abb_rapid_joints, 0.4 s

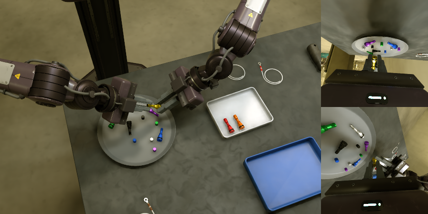R joints 66 43 -80 106 -49 7 108, 442 32 99, -2 73 -68, -62 52 58, 9. L joints 70 59 -92 107 -38 20 47, 442 74 69, 0 -77 -64, 100 0 0, 15. Torso joints 724. Base. Camera 837 -70 824, -45 17 -88, 32 95 1
T_ROB_R: MoveAbsJ [65.6,42.6,-79.5,105.8,-49.0,7.5,108.1], vmax, fine, tool0;
T_ROB_R: g_MoveTo 8.9;
T_ROB_L: MoveAbsJ [69.9,59.4,-92.4,107.0,-38.0,20.2,47.0], vmax, fine, tool0;
T_ROB_L: g_MoveTo 14.6;
Set_torso [724.2];
Set_base [0.0,0.0,0.0];

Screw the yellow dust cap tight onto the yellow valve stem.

T_ROB_R: MoveAbsJ [59.7,41.5,-72.3,104.9,-53.6,5.5,152.7], vmax, fine, tool0;
T_ROB_R: g_MoveTo 22.9;
T_ROB_L: MoveAbsJ [69.8,59.3,-92.4,107.0,-37.9,20.1,47.0], vmax, fine, tool0;
T_ROB_L: g_MoveTo 0.0;
Set_base [0.1,0.0,0.0];
